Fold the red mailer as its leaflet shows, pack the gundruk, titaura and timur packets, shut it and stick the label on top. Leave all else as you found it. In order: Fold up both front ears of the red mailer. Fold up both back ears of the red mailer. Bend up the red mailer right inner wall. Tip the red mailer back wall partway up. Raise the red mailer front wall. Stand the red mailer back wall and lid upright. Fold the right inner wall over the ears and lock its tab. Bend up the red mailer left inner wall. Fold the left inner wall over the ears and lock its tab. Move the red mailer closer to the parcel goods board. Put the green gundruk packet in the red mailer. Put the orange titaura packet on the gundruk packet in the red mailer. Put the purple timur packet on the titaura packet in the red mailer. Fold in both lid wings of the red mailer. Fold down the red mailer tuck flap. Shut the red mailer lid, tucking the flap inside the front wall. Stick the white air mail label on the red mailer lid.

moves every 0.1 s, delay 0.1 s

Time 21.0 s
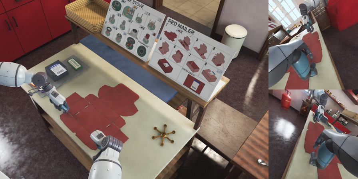C550 R442829412491599512445485582008t524538633i526579635m508554593e446757278 L379828473511599492416514552009t524462633i526421635m509446593e247740487

R499509501500500499500 L502508500
R499504500 L500504499
Rt500498501 L499504499
hold
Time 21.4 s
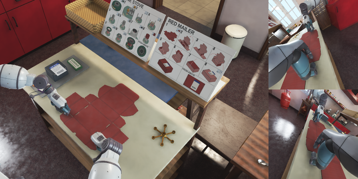C550 R442830412492599512445486582007t524539632i526578635m508554593e445758279 L380829473512599493415514552008t524462632i526421635m509446593e248740487

R499503501t501498502 L500504498t500501502
R495502505i500500501 L504502495i500501501
R491499508 L508499491
R492491507t501498502 L507491492500501499500
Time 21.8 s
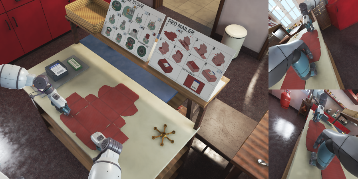C550 R440830414492599512445486582008t524538633i526578635m508554593e445758280 L381829472512599493415514552008t523462633i526422635m509446593e249741487

R496482505501500501500 L505482495
R495477506503500502500t501502500 L506477495499500497500t501497500
R492477507504500502500t501504499 L508478492497499496500t502495499
R488481509504500503500t501505498 L510481489497500496500t502494498
